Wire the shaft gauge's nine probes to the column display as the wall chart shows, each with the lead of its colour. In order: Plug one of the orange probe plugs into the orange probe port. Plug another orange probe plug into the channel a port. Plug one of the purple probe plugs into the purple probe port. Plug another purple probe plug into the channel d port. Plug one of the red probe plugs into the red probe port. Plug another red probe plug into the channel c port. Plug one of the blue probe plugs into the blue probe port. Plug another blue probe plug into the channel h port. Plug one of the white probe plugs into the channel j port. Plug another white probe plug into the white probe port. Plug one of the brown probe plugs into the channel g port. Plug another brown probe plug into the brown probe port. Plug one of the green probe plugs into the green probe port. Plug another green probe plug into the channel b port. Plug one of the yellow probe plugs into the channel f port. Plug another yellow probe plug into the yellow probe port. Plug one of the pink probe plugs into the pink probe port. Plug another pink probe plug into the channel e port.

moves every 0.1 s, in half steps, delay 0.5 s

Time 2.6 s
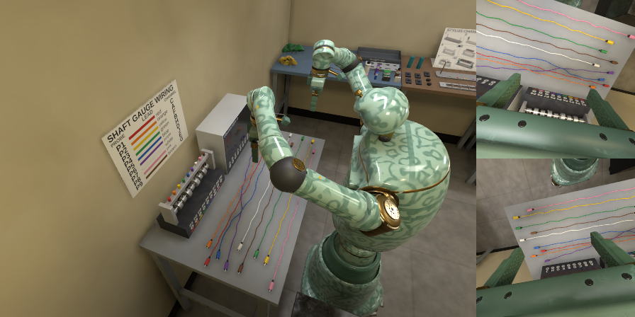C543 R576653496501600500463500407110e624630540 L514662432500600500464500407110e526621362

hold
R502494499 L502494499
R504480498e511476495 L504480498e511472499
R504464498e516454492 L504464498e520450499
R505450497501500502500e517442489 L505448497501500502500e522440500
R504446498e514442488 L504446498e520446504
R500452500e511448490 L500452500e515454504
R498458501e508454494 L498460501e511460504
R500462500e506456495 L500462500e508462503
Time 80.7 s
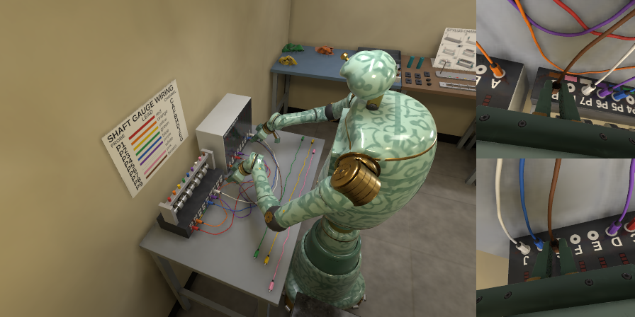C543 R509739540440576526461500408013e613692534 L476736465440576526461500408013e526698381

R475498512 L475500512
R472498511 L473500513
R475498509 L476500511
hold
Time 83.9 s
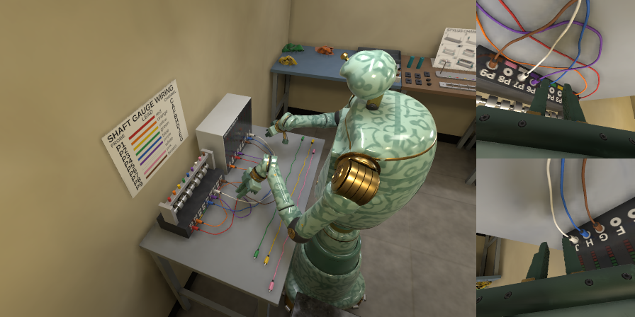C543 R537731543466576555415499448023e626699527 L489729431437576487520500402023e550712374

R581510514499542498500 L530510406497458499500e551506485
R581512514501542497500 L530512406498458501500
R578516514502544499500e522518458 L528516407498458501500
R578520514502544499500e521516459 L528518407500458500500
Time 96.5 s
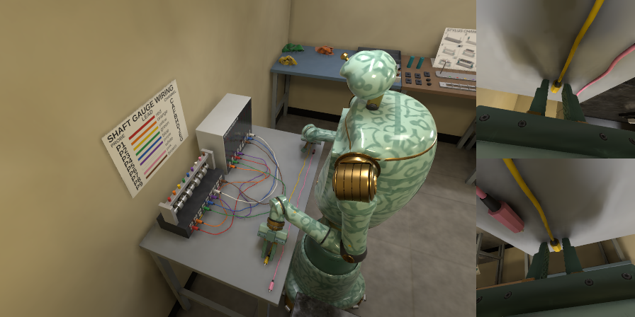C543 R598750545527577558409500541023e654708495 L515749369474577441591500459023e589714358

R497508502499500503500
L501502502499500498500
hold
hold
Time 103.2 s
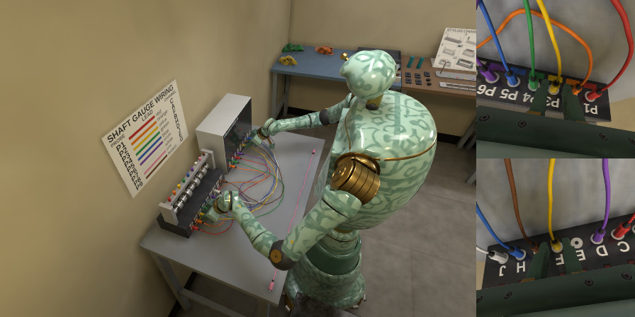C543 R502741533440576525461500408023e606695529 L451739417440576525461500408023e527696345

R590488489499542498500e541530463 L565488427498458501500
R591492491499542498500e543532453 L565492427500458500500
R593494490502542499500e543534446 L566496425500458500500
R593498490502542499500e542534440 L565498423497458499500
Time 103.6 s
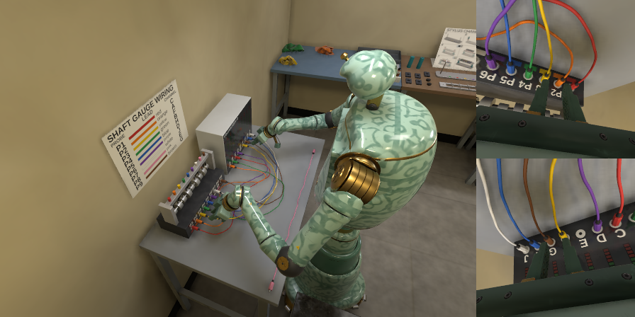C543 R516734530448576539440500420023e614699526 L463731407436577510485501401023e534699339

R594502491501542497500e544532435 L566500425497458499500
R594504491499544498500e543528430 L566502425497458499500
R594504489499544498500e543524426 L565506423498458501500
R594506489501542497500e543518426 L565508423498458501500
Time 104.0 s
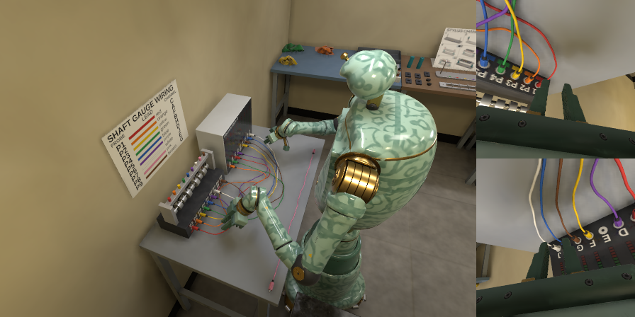C543 R532731528459576550422499438023e622704520 L474729394436576494511501401023e543702336

R593508490502542499500e543512426 L566508422497458499500
R593512490502542499500e544508427 L565510423497458499500
R593514490501542497500e543504430 L565514423497458499500
R593516490501542497500e543498433 L566516425500458500500
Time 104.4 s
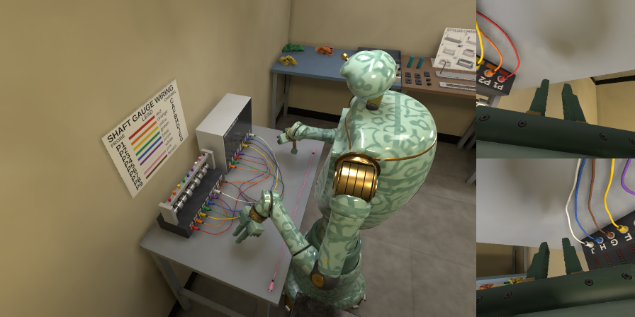C543 R551731526475576560407499463023e631710508 L488730379441577476538501408023e558706334

R592518488500542500500e543492437 L566518425500458500500
R590524489500542500500e541490443 L564524426497458499500
R584530490499542498500e534488447 L560532430497460499500
R562534493501538497500 L544534448497462499500
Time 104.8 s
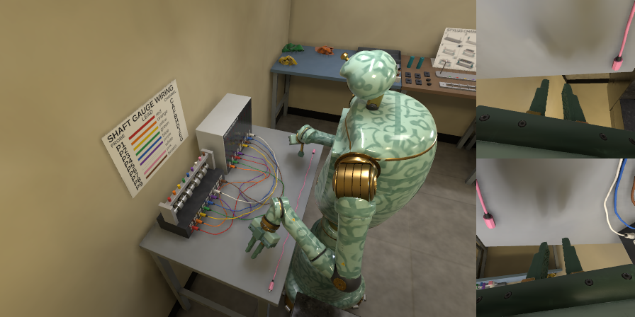C543 R569733524494576564400499491023e641712494 L501732363450577459563500423023e574708333

R537530493502534499500 L528530468500468500500
R516520496500520500500 L514520488500480500500
hold
L502500499
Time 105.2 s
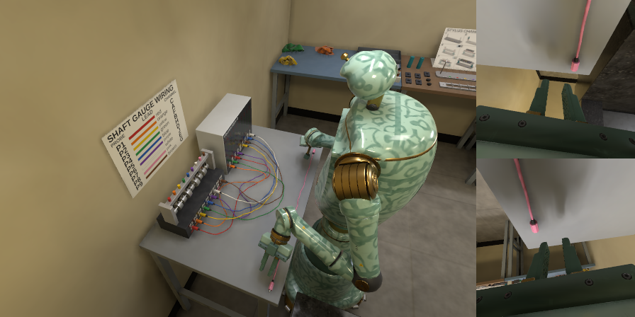C543 R590738521515577562403499524023e652710479 L515737346466577446585500447023e591705332

hold
hold
hold
L498500501
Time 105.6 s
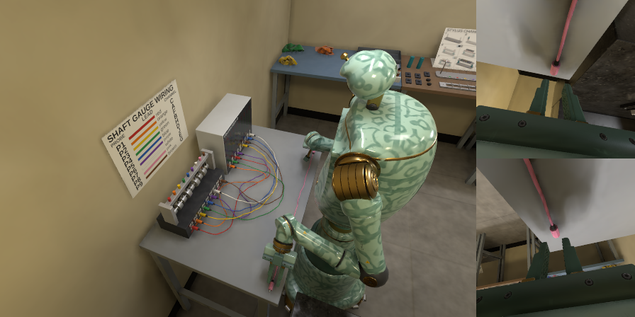C543 R595742521525577560408499539023e652710473 L519741342475577441592500461023e595706335

hold
R498498501
hold
R500500500
hold
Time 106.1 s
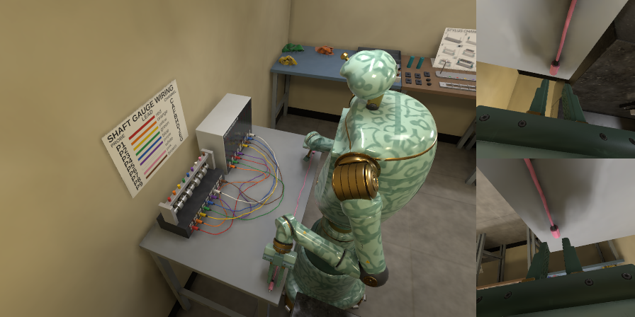C543 R595742521525577559408500539023e652710473 L519741342475577441592500461023e595706336

R502508503 L497508504
R502524512 L496524514500498500500
R502534515 L495532516
R500534509e505500522 L497532511e486502496
R501526502e504500516 L499526503
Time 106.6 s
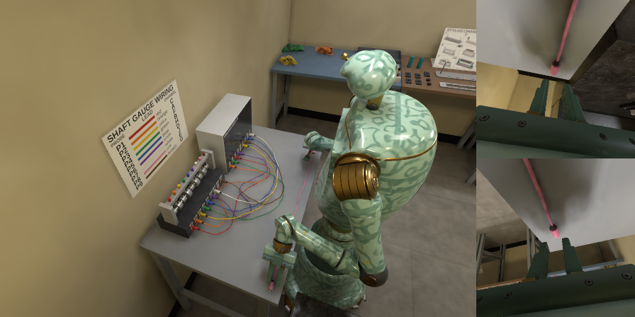C543 R594742521524577559408499539023e651710473 L519741342475577441592500461023e595706336

R499516498e503500510 L501518497
R499508498e500500504 L502510499
Re499500503
hold
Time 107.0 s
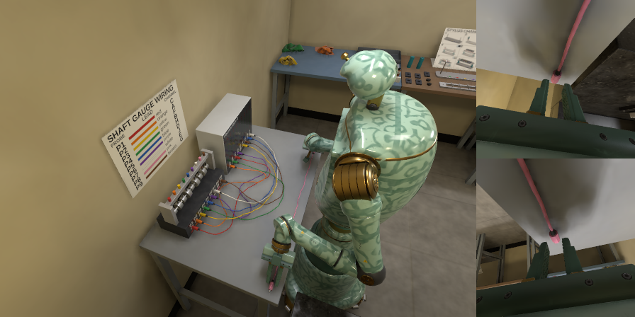C543 R595747523525576560408500539023e652710476 L518745344475577441592500462023e593707337

R500506500498500501477 L500500500500500500477
hold
hold
hold
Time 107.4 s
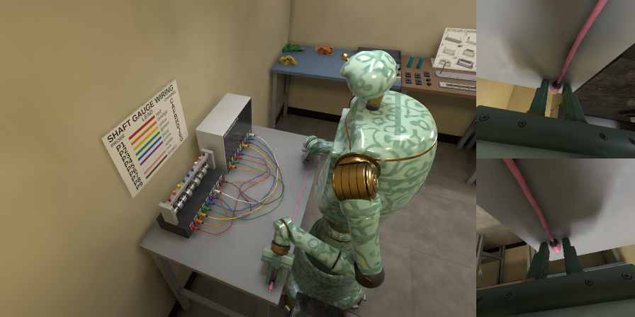C543 R595750523525576560408500539023e653710478 L518750344475576441592500462023e592707335

hold
hold
R485496506498494501500 L484490509499506498500
R470488512498486501500 L464478518499514498500
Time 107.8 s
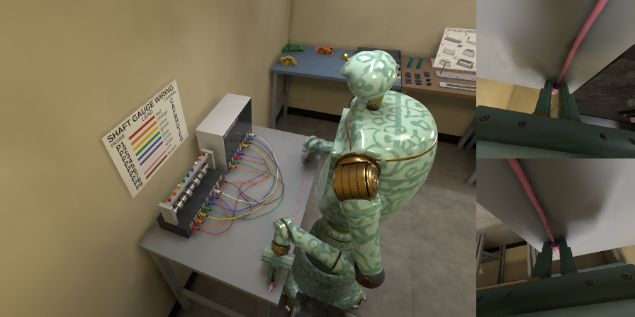C543 R595750522526576560408500539013e653710478 L518750344475576441592501462013e592707335

R454476521501476502500 L444466531502522499500
R445468521501470502500e486502549 L434460541502530499500e445506496
R436462522500466500500e477502554 L426456552500536500500e433506498
R430462523500464500500e471502555 L423456563500536500500e429508508
R425466521500464500500e468502554 L424460574501536502500e427508517
R422468520500464500500e465500556 L428464581501536502500e427506520
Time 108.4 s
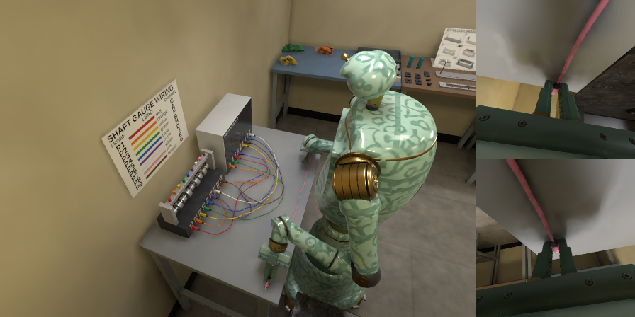C543 R590748525520576561405500530013e651711481 L511746347470577443589500453013e587709336

R422470516498464501500 L436470586502536499500e427504525
R421472514499464503500 L440476590502536499500
R420476512501462502500 L444482597503538501500
R417478512501462502500e461486561 L452486602503538501500
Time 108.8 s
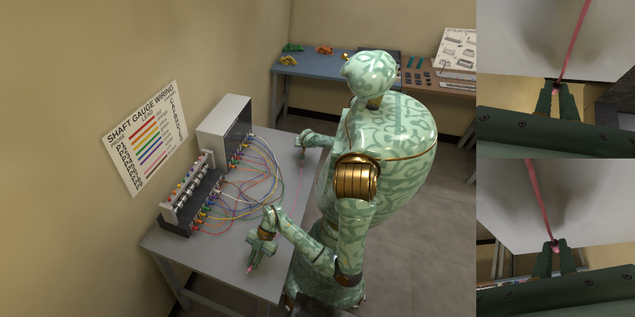C543 R578741529506576564400500509013e647711490 L498738358459577451576499435013e576710337

R417482507500462500500e458482560 L458490606502536499500
R415486504498464501500e456480557 L464494607502536499500
R416490501498464501500 L467498610503538501500
R414494498499464503500 L474502610503538501500
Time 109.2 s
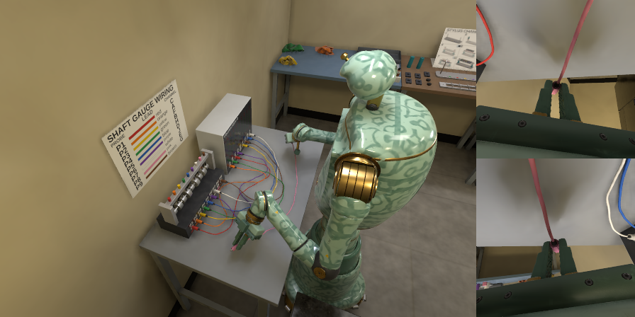C543 R561735532489576564401500483013e639711501 L484731376447576463557499418013e561711343

R415498495499462503500 L480506612503538501500e449482535
R415500492499462503500 L483508613502538499500e450480537
R417504487498462501500 L487510612502538499500e454480541
R417510482500464500500 L492512614502536499500e461482545
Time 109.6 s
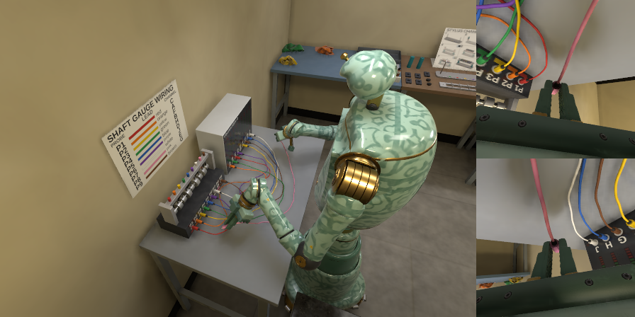C543 R542732533471576558411501455013e627707515 L475729401439576480530499405013e546709352

R418514477501464502500 L500514615503536501500e466482546
R421516473499462503500 L503516613503538498500e471480546
R432518472499462503500 L507516604503538498500e473480538
R443518472498464501500 L508514589502536499500
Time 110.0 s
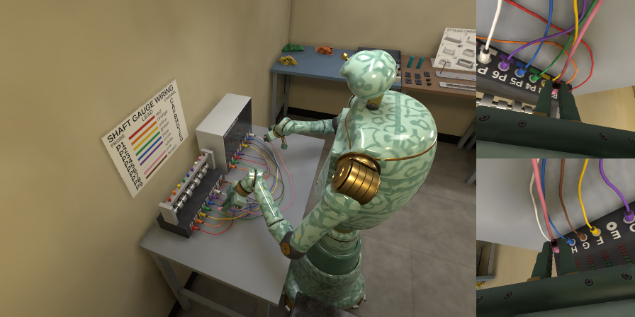C543 R526732532459576550423500436013e620703521 L471730421436576494508499400013e538706359

R459516475498468501500 L510512568502532499500
R472510479498476501500 L508508548502526499500
R486506487501486502500 L507504526
hold
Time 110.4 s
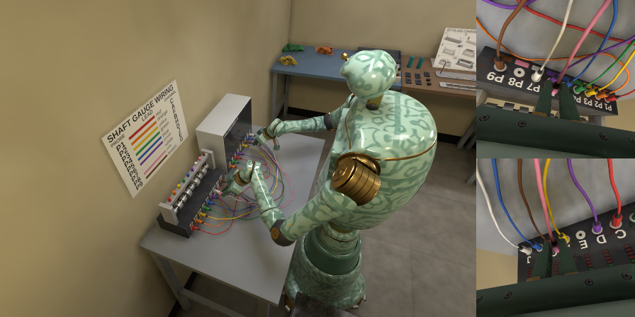C543 R510735528447576538443501418013e610700525 L470733444437577511482499402013e530702369

L503500501
hold
hold
hold
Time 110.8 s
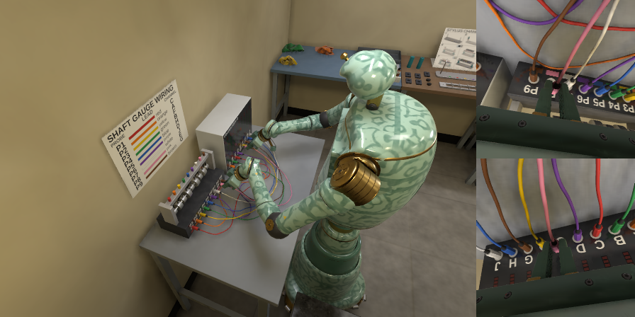C543 R502738524441576526460500408013e605697527 L471735457440577524462499407013e526699374

R502498499 L502500499
hold
hold
R502500499
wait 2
R496516500 L496518500500502500500
R490532503 L492536502
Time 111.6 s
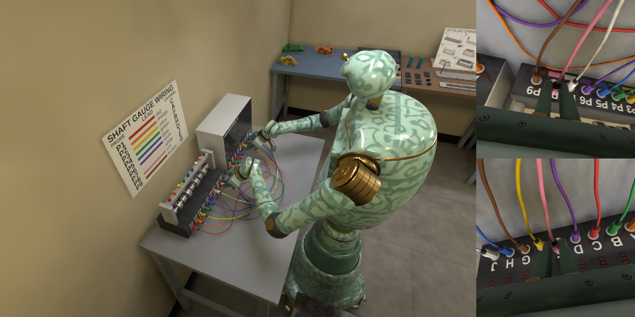C543 R502739523440576526461500408013e605697527 L472736457440577524462500408013e526699374

R489530504 L490532503
R489516504 L490516503
R487504505 L489504504
R483500507 L483500507
R476498511499500498500 L476498511
R473500513 L468500513
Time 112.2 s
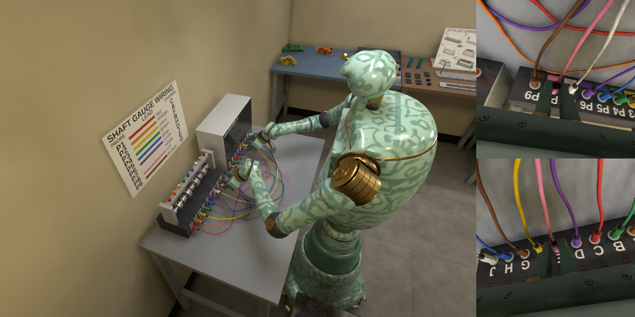C543 R501742523440576526461500408013e605697526 L471739457441577524461500408013e526699375

R475500512500500500500 L472500511
hold
hold
R497500502 L492500502
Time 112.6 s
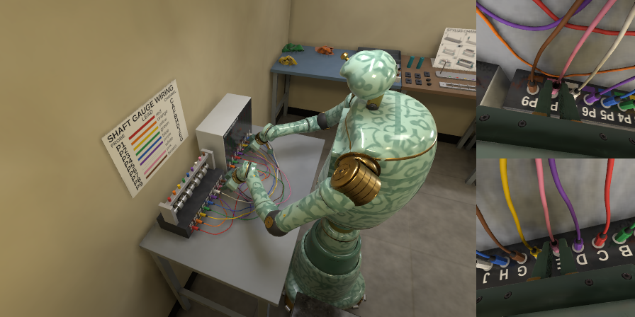C543 R498744525440576526461500408013e602697524 L469742458441577525461500408013e526698376

R506498499 L503498498e501504486
R508498498 L505498497e499502487
hold
hold
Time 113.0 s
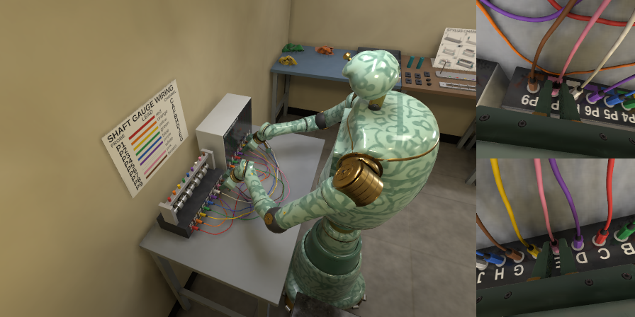C543 R496744525441577525461500408013e599696524 L467741459442578524461499408013e525697379

R503498498500500500515 L503498496500498500514
R505498497500500500510 L503498496500498500510
hold
L502498499
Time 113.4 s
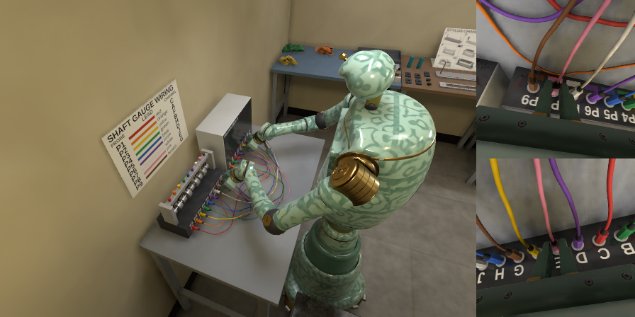C543 R496744525441576525461500408013e600697525 L467741459441577525461500408013e524698377

R500498500 L502496499
R508484498 L508482498
R518466495 L516466491
R527454492497500495500 L524450477500500496500
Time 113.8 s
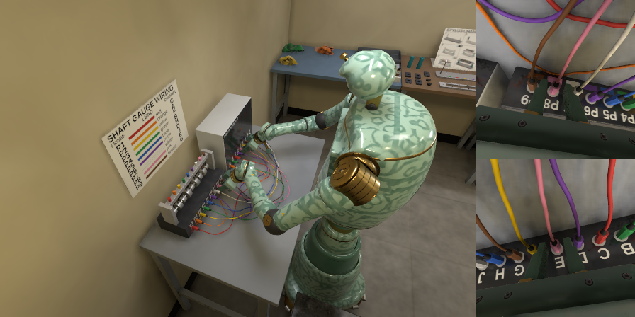C543 R497744525440576525461500408023e601697525 L467741459441577525462500408023e525698377

R533448489494500490540e507484521 L528440459497500490540
R537442489495500487540 L523434442495500487540
R538436490495500487540 L515432428492500486540e491494455
R540432494494500485540 L507434418492500486540e486488450
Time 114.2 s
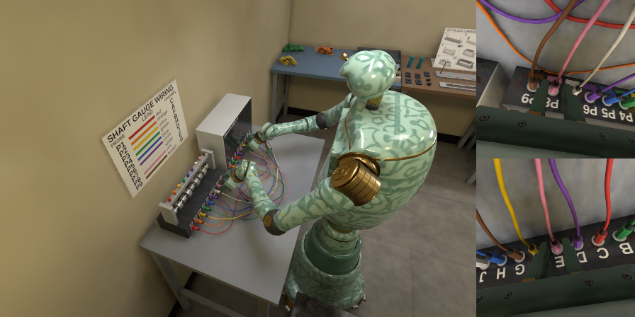C543 R497743525440576525461500408023e601697525 L468740459441577524462500408023e525698376

R540432494494500485530 L501436415492500486540
R540432494494500485500 L497440412494500485513
R538434495494500485500 L495442413495500487500
R530446497495500487500 L494454428493500488500
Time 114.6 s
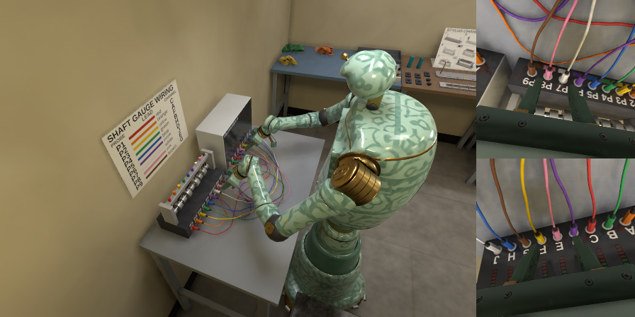C543 R504732523445580523461500408063e604695529 L473728451445580524461501408059e525699370

R521462497494500490500 L495470450494500490500
R512480500496500493500 L497484474496498493500
hold
L499498498499500498500
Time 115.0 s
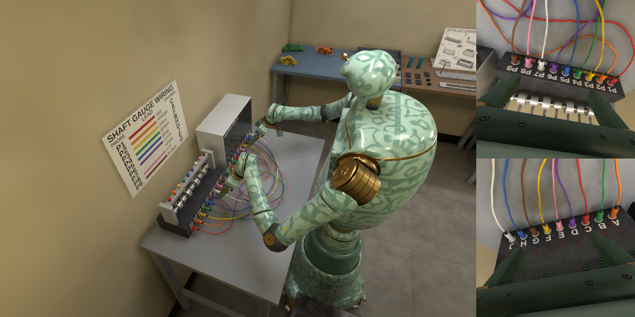C543 R512718522453586520461500408110e604690533 L474715434453586520461500408110e523696359

hold
hold
R497512515501500502460
R492526534503500505460
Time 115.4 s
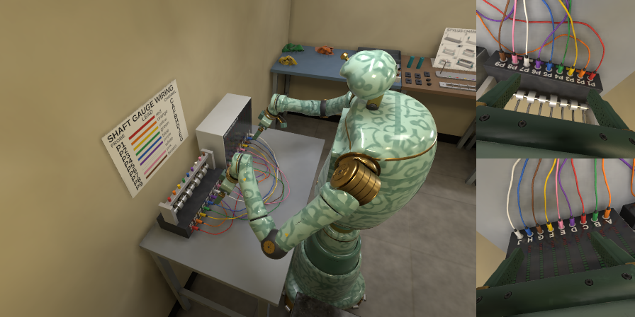C543 R517710521459590517461500408110e603686536 L473708423459589518461500408110e520692353

R488542552506500510460
R484554566506500515460
R484564578507500517461
R483568580507500517500
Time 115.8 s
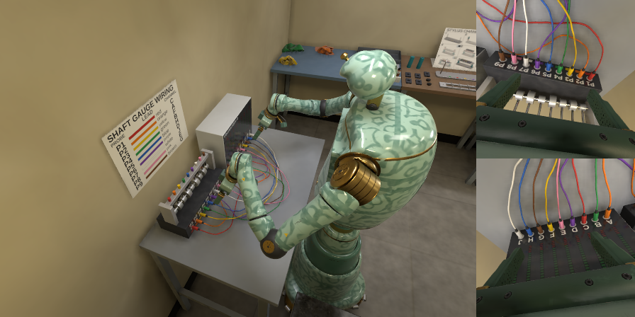C543 R517710521459590517461500408110e603686536 L473708423460590517461500408110e520692353

R485566572509500516500
R487562560509500516500
R493550541506500515500 L502500499
R497538524504500511500
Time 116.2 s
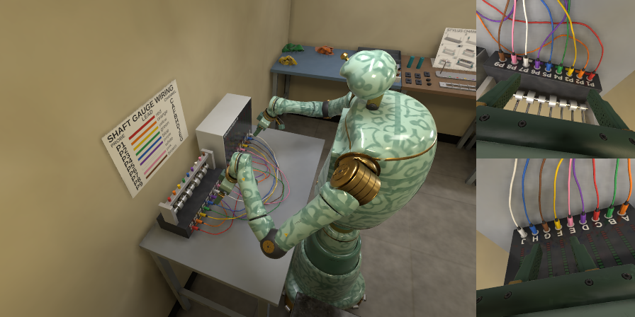C543 R514718531454587519461500408031e608688536 L473708423460590517461500408110e520692353

R499520510504500507500
hold
hold
R502500499
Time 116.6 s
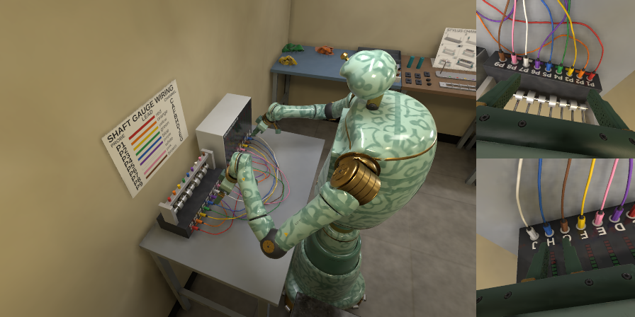C543 R511732546445580523462500408023e613691535 L473708423460590517461500408110e520692353

R500502500
R493514504
R487526505
R487532505
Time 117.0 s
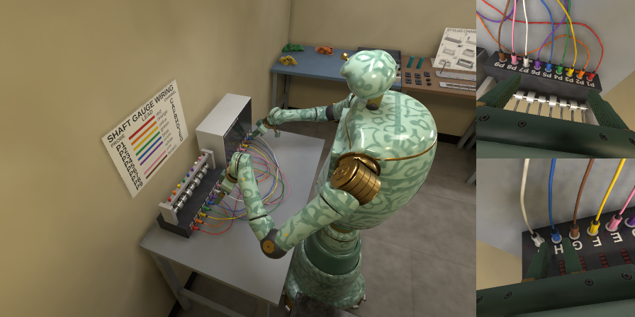C543 R510737549441577524462500408023e615692534 L473708423460590517461500408110e520692353

R489528504
R495516503501502502500
hold
hold
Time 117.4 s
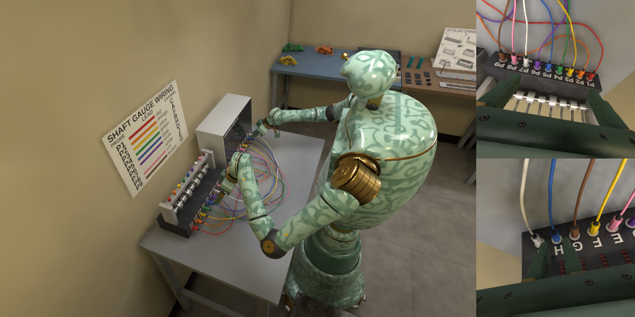C543 R509739549441577525462500408023e614693533 L473708423460590517461500408110e520692353

hold
R500500500500500500477
hold
hold
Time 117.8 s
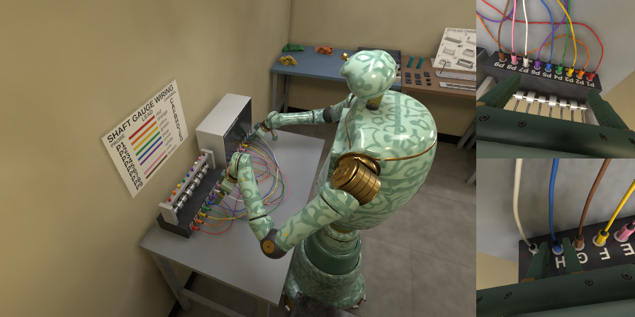C543 R507744550441577525461500408023e612694532 L473708423460590517461500408110e520692353

hold
hold
hold
R497498502
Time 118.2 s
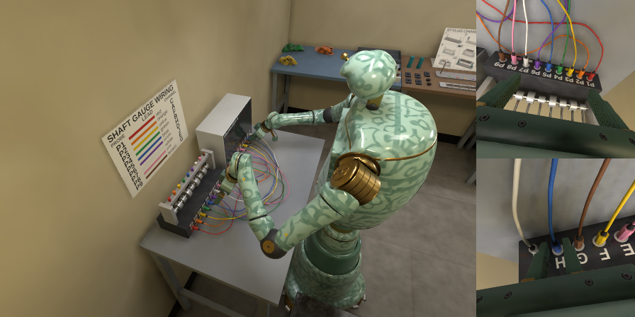C543 R507744550441576525461500408018e612694531 L473708423460590517461500408110e520692353

R490498503
R487498505500500500500
R483498507
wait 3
R495498503
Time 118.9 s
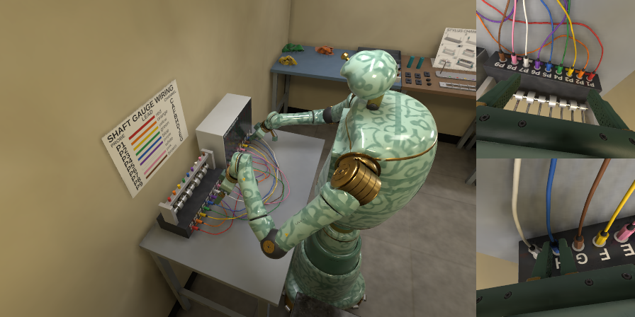C543 R507744550441577525461500408013e611694531 L473708422460590517461500408110e520692353

R503498498
R505498497
hold
hold
hold
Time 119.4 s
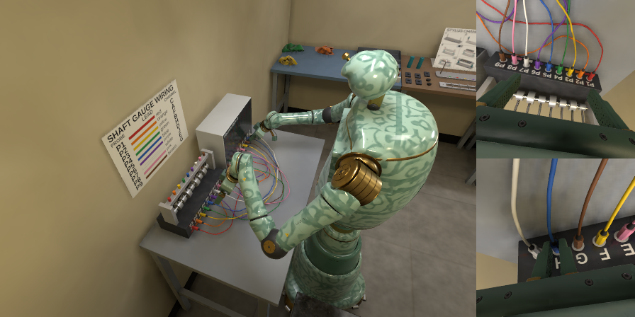C543 R507744550442578525461500408013e610694531 L474708422460590518461500408110e520692353

R503498498500500500514
R505498497500500500510
hold
R502498499
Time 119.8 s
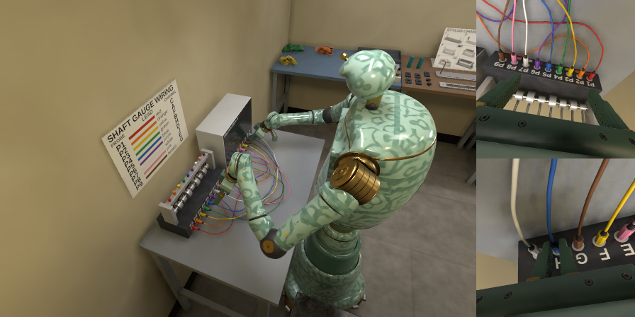C543 R507744550441577525461500408013e612694532 L473708423460590517461500408110e520692353

R500496500
R507482496
R517466493
R526452481497500495500
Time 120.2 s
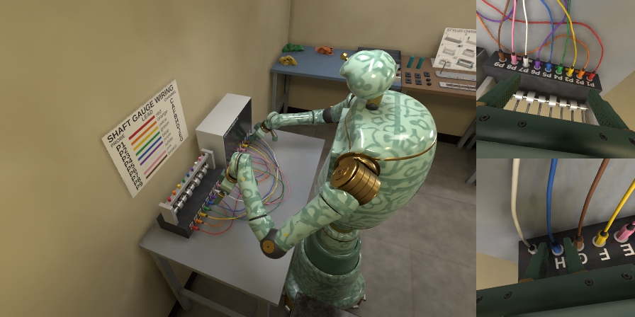C543 R507744550441577525461500408022e612694531 L473708423460590517461500408110e520692353

R528444468494500490540
R525438454493500488540e504480519
R521434443495498487540
R517432436494498485540
